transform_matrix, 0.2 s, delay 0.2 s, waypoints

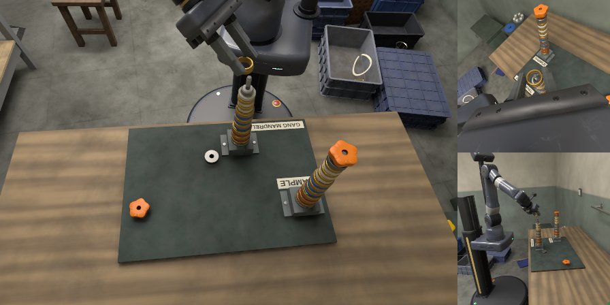R 434 3 309, 27 71 -66, 94 -34 1, 35. Base. Camera 820 31 674, -47 -5 -88, -18 98 4
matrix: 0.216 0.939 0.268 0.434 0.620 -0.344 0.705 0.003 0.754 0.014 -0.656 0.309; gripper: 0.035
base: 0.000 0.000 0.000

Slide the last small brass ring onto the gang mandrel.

matrix: 0.216 0.939 0.267 0.434 0.618 -0.343 0.707 0.010 0.756 0.013 -0.655 0.302; gripper: 0.024
base: 0.001 -0.001 0.000
